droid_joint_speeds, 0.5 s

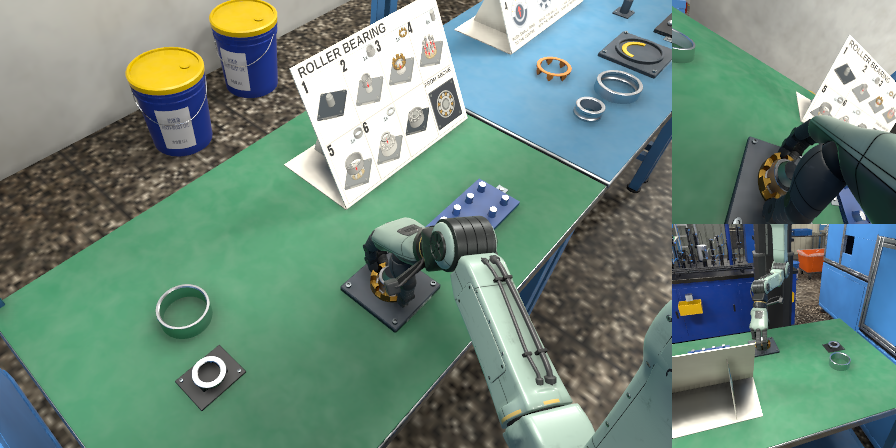R joints 27 -12 109 9 -60 -15, 467 -145 32, 1 0 -100, 97 -25 1, 67, tips 19 11 149, 31 95 150, 8 100 150, -13 52 67. Torso joints 750. Camera 108 288 818, 50 -43 -76, -64 -77 1

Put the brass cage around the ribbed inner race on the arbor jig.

[0.01, 0.00, 0.13, -0.01, -0.14, 0.02, 0.30, 0.000, -0.019, 0.000, 0.001, 0.023, 0.000, 0.000, 0.017, 0.000, 0.000, -0.004, 0.008, 0.000]
